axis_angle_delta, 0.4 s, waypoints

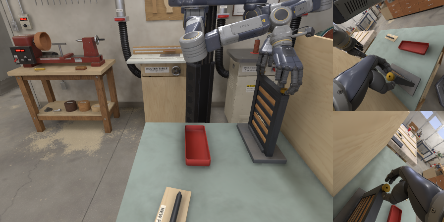R 580 -177 315, 1 0 -100, 88 -48 1, 33, tips 15 23 125, 24 71 126, 6 71 125, -10 41 66, -21 39 59. L 391 -57 314, 0 0 -100, -45 89 0, 32, tips 15 -23 124, 24 -70 125, 6 -71 125, -10 -40 66, -21 -39 59. Base. Camera 945 -838 578, -78 42 -47, 48 87 -3

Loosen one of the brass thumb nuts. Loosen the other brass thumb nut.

right position: 0.0 0.0 0.0; rotation: -0.01 0.04 -1.00 11.9; gripper: 3.3; thumb: 0.0 0.0 0.0; index: 0.0 0.0 0.0; middle: 0.0 0.0 0.0; ring: 0.0 0.0 0.0; little: 0.0 0.0 0.0
left position: 0.1 -0.1 0.0; rotation: -0.04 0.01 -1.00 11.6; gripper: 3.3; thumb: 0.0 0.0 0.0; index: 0.0 0.0 0.0; middle: 0.0 0.0 0.0; ring: 0.0 0.0 0.0; little: 0.0 0.0 0.0
base: 0.0 0.0 0.0
